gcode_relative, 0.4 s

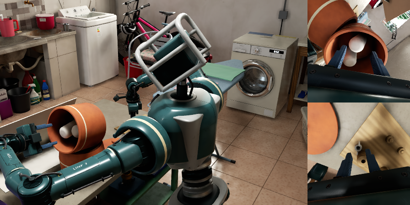R 456 -278 78, 2 -1 -100, 66 -75 2, 33. L 467 227 244, 0 -97 -23, 49 -20 85, 59. Base. Camera -447 901 865, 50 -76 -41, -84 -55 0

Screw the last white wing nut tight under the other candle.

T1 G91 G1 X-2.0 Y0.8 Z-35.7 A0.7 B0.8 C-0.4 S33.4
T2 G91 G1 X-2.5 Y-6.9 Z-1.5 A-4.6 B6.1 C5.0 S59.3
